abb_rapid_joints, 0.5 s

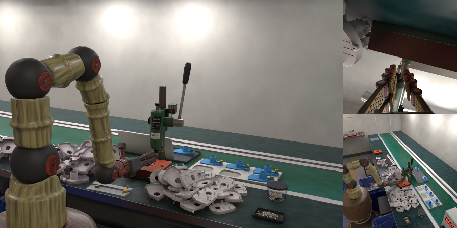R joints -2 -3 75 95 6 -74 163, 656 -11 92, 100 -8 -5, 6 96 -28, 16. Torso joints 69. Base. Camera -725 -763 596, 89 42 -20, 43 -90 3
MoveAbsJ [-1.7,-2.9,75.0,95.1,6.4,-74.4,162.6], vmax, fine, tool0;
g_MoveTo 16.1;
Set_torso [68.7];
Set_base [0.0,0.0,0.0];

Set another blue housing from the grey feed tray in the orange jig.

MoveAbsJ [-2.6,-16.2,64.9,110.8,4.8,-58.2,124.4], vmax, fine, tool0;
g_MoveTo 44.0;
